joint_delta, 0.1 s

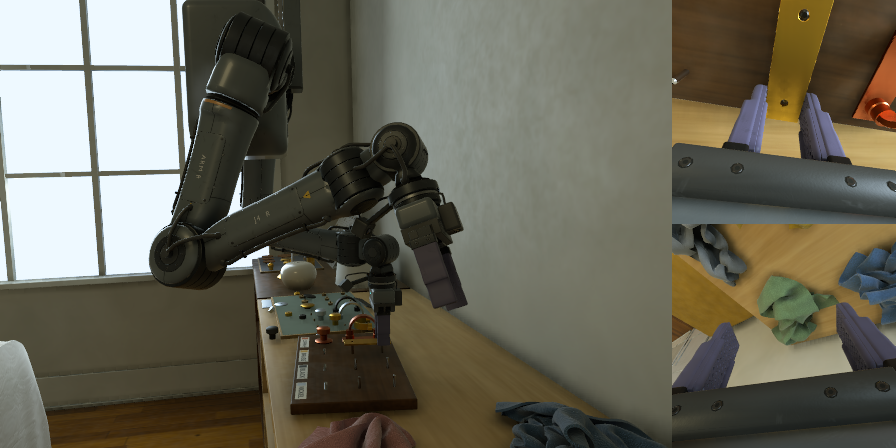R joints -24 5 30 139 0 -99 0, 285 -480 288, 21 -39 -90, 42 86 -27, 94. L joints -12 8 -32 103 -7 -89 37, 295 74 62, 0 0 -100, 5 100 0, 33. Torso joints 563. Base. Camera 87 -1114 448, 9 99 -9, 100 -9 -3

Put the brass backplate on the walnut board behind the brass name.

R500500501500500500499500 L502500498491501507501467
